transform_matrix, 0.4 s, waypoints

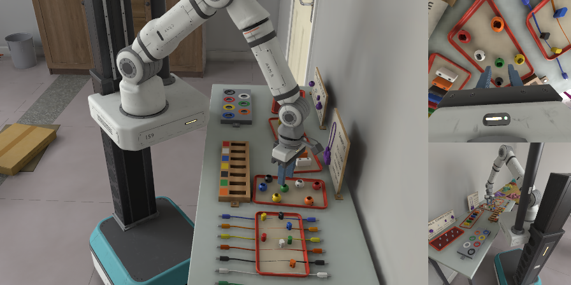R 531 217 59, -1 -1 -100, 27 -96 0, 37. Base. Camera 1222 -523 846, -68 47 -56, 57 82 0
matrix: 0.964 0.267 -0.009 0.531 0.266 -0.964 -0.006 0.217 -0.010 0.004 -1.000 0.059; gripper: 0.037
base: 0.000 0.000 0.000

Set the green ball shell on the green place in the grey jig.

matrix: 0.966 0.258 -0.004 0.530 0.258 -0.966 0.001 0.216 -0.003 -0.002 -1.000 0.030
